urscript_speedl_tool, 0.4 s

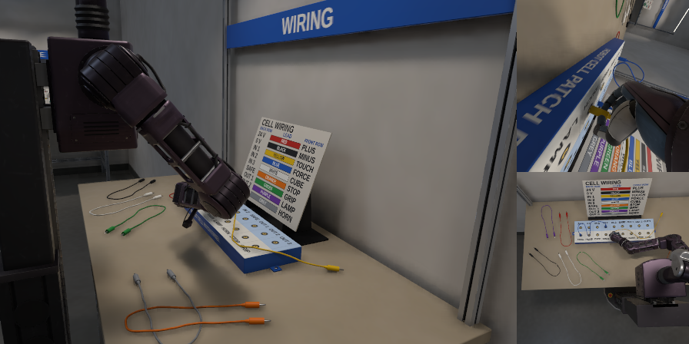R -102 415 1139, 79 47 41, -46 0 89, 1, tips 14 29 89, 15 48 91, 6 38 53, -8 36 47, -18 35 43. Base. Camera 481, 1 25 97, 100 -3 0

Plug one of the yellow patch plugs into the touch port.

speedl(in_tool([0.009, 0.000, 0.004, 0.00, 0.00, 0.00]), a=5)
rq_move(255)
set_thumb([0.000, 0.000, 0.000])
set_index([0.000, 0.000, 0.000])
set_middle([0.000, 0.000, 0.000])
set_ring([0.000, 0.000, 0.000])
set_little([0.000, 0.000, 0.000])
set_base([0.000, 0.000, 0.000])
